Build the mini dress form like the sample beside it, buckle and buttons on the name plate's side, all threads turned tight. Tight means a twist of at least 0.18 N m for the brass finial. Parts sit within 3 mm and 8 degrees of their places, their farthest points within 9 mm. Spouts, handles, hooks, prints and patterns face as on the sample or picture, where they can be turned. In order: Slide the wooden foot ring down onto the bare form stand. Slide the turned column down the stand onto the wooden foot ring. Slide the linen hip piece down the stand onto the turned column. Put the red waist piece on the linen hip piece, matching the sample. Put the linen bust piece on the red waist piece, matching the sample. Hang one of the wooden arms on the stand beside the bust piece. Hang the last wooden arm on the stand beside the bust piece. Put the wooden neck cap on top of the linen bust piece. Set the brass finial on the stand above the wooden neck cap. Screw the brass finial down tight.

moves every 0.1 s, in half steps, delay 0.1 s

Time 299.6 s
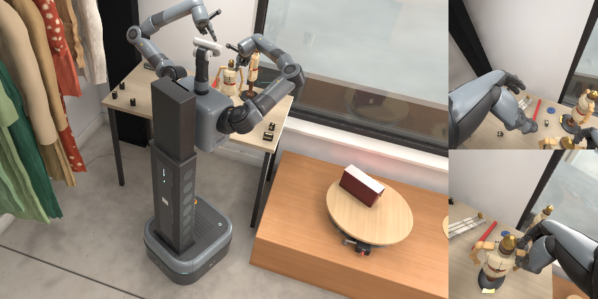C543 R543781717479598505536503593008t517530623i525565625m506544575r487540566e595727617 L503741727545586522545500410075t517499624i528408625m506407625r487460567e415739702

Rt500505500i499494500
Ri499496500
Rt500504500i499495500
Rt501501500i500498500
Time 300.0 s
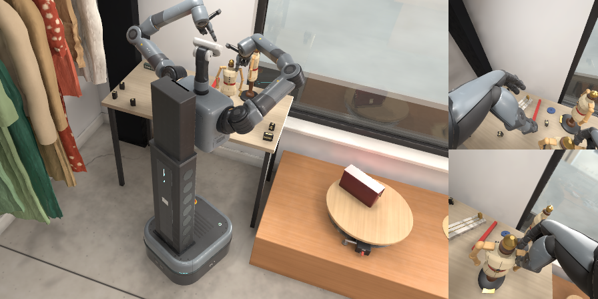C543 R543781717479598505536503593004t516531624i525561625m506544575r487540567e594727617 L503741727545586522545500410075t517499624i528408625m506407625r487460567e415739702

Rt501506498i499493498m500500499r500500499
Rt501511497i499489496m500500497r500500497
Rt501513496i499487495
Rm500500497r500500497
Rt502513496i499487495m500500497r500500497
Rt503513496m500500497r500500497
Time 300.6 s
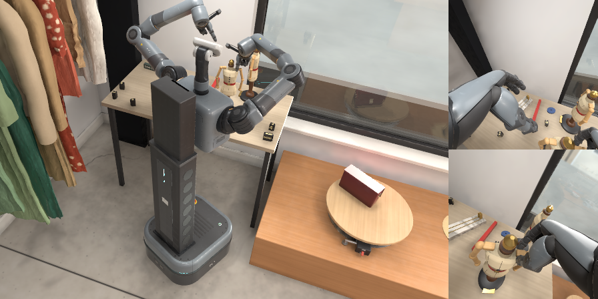C543 R543781717479598505536503593002t516533623i525559625m506544571r487540564e594727617 L503741727545586522545500410075t517499624i528408625m506407625r487460567e415739702

Rm500500497r500500497
hold
Rm500500497r500501497
R500496500
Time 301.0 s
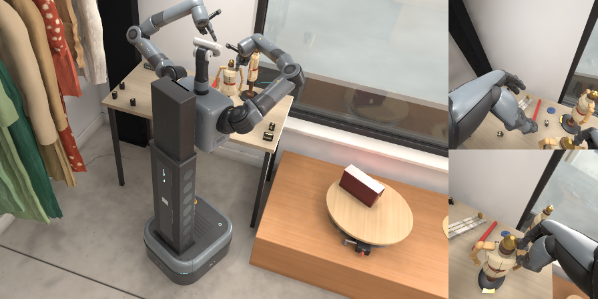C543 R543781717479598505536503593002t516533623i525559625m506544567r487540560e594727617 L503741727545586522545500410075t517499624i528408625m506407625r487460567e415739702

Rm500500497r500501498
R500496500
hold
Rm500501499r500501499
hold
Rt502510497i499490496
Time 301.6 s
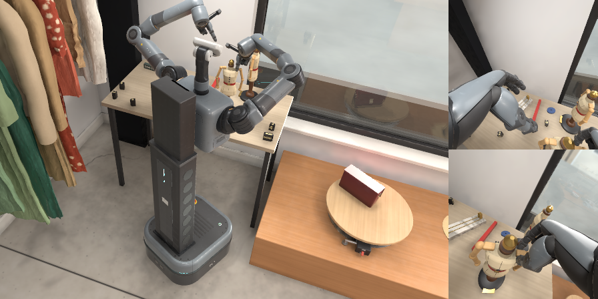C543 R543781717479598505536503593002t516533623i525559625m506545563r486542557e594727617 L503741727545586522545500410075t517499624i528408625m506407625r487460567e415739702

Rt501503499i500497499
R502498499t500499500i500501500m500499501r500499501
Rt500499500i500501500
Rt500499500i500502500
Rt500498500i500502500
Rt501495500i501506500m500500501r500500501
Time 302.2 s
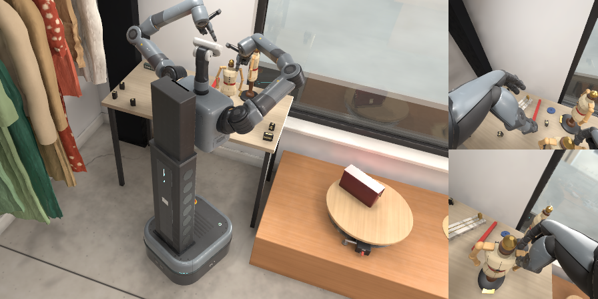C543 R543781717479598505536503593005t515531623i525561625m506544564r487541557e595727617 L503741727545586522545500410075t517499624i528408625m506407625r487460567e415739702

Rt501490500i501511500m500500506r500499505
Rt501490500i501511500r500499505
Rm500500506r500499506
Rm500500505r500500505
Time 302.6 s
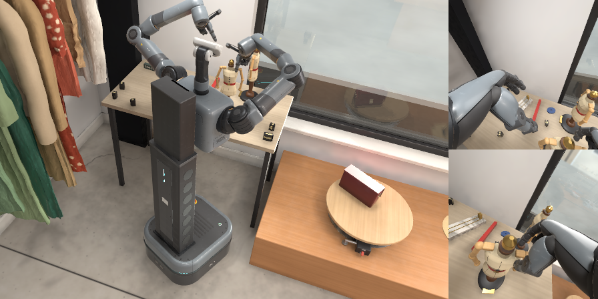C543 R543781717479598505536503593021t516521624i526572625m506544570r487540562e595727617 L503741727545586522545500410075t517499624i528408625m506407625r487460567e415739702

Rm500500504
hold
hold
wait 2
R500496500
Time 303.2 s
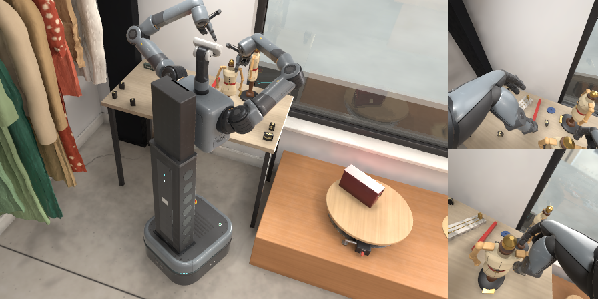C543 R543781717479598505536503593023t517519623i526574625m506544574r487540566e595727617 L503741727545586522545500410075t517499624i528408625m506407625r487460567e415739702

R502480499
R509460497
R523442483
R539428468
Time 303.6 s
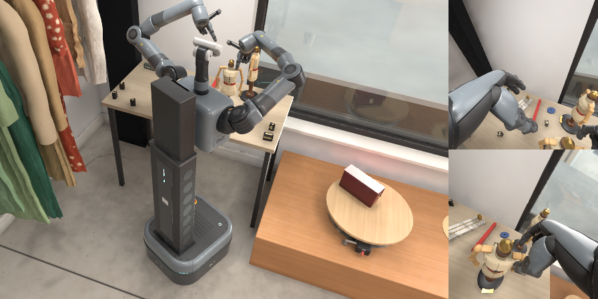C543 R544775716479598505536503593023t517519623i526574625m506544574r487540566e595726616 L503741727545586522545500410075t517499624i528408625m506407625r487460567e415739702

R550424456
R556428449
R550436451
R539446462e509490456
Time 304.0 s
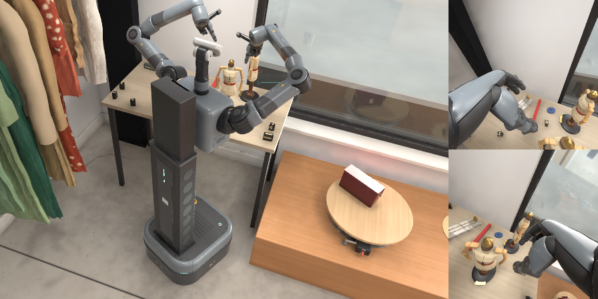C543 R555759707478598505536503593023t517519623i526574625m506544574r487540566e599724605 L503741727545586522544500410075t517499624i528408625m506407625r487460567e415739702

R529462474e503490469
R519476482
R510488492
L500500500
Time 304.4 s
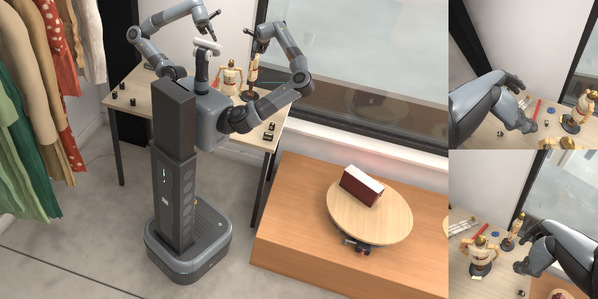C543 R561752701479598505536503593023t517519623i526574625m506544574r487540566e601723597 L503741727545586522544500410075t517499624i528408625m506407625r487460567e415739702

hold
hold
hold
hold
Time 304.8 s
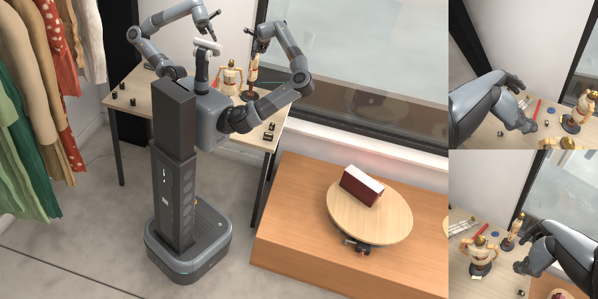C543 R561752701479598505536503593023t517519623i526574625m506544574r487540566e601723597 L503741727545586522545500410075t517499624i528408625m506407625r487460567e415739702

hold
hold
hold
hold
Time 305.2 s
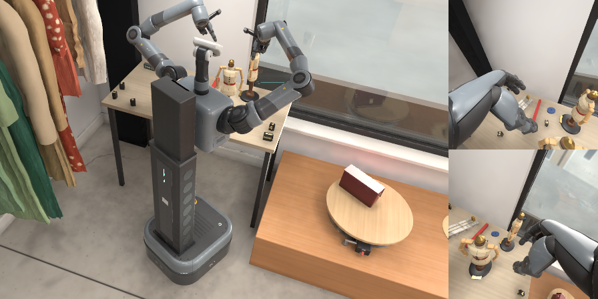C543 R561752701479598505536503593023t517519623i526574625m506544574r487540566e601723597 L503741727545586522545500410075t517499624i528408625m506407625r487460567e415739702

hold
hold
hold
hold
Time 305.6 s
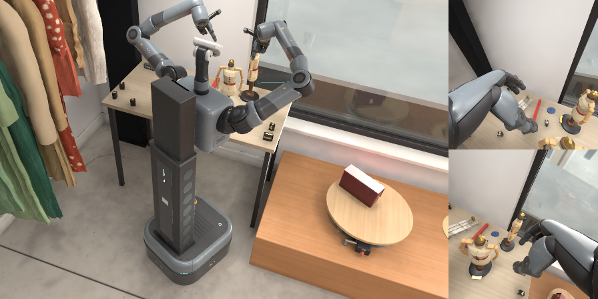C543 R561752701479598505536503593023t517519623i526574625m506544574r487540566e601723597 L503741727545586522545500410075t517499624i528408625m506407625r487460567e415739702

done
